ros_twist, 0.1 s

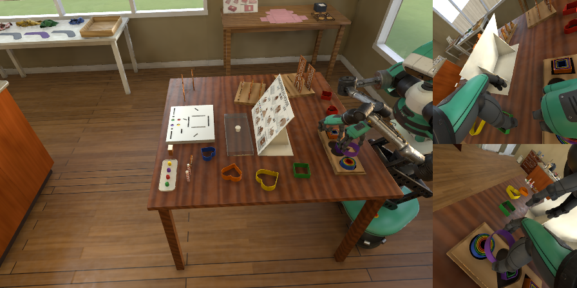R 451 147 112, -1 1 -100, 98 19 -1, 74, tips 15 1 125, 24 90 125, 6 90 125, -10 42 56, -22 42 51. L 570 132 197, 0 0 -100, -56 83 0, 77, tips 15 -1 125, 24 -93 126, 6 -93 125, -10 -40 66, -21 -40 59. Base. Camera 1130 1071 1033, -1 -73 -68, -100 4 -3

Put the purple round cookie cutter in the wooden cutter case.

right_twist: {linear: {x: -0.004, y: 0.054, z: -0.087}, angular: {x: -0.03, y: 0.06, z: 0.14}}
right_gripper: {position: 0.059}
right_thumb: {thumb_x: 0.000, thumb_y: 0.000, thumb_z: 0.000}
right_index: {index_x: 0.000, index_y: 0.000, index_z: 0.000}
right_middle: {middle_x: 0.000, middle_y: 0.000, middle_z: 0.000}
right_ring: {ring_x: 0.000, ring_y: 0.000, ring_z: 0.000}
right_little: {little_x: 0.000, little_y: 0.000, little_z: 0.000}
left_twist: {linear: {x: 0.000, y: 0.000, z: 0.000}, angular: {x: 0.00, y: 0.00, z: 0.00}}
left_gripper: {position: 0.077}
left_thumb: {thumb_x: 0.000, thumb_y: 0.000, thumb_z: 0.000}
left_index: {index_x: 0.000, index_y: 0.000, index_z: 0.000}
left_middle: {middle_x: 0.000, middle_y: 0.000, middle_z: 0.000}
left_ring: {ring_x: 0.000, ring_y: 0.000, ring_z: 0.000}
left_little: {little_x: 0.000, little_y: 0.000, little_z: 0.000}
cmd_vel: {linear: {x: 0.000, y: 0.000}, angular: {z: 0.00}}
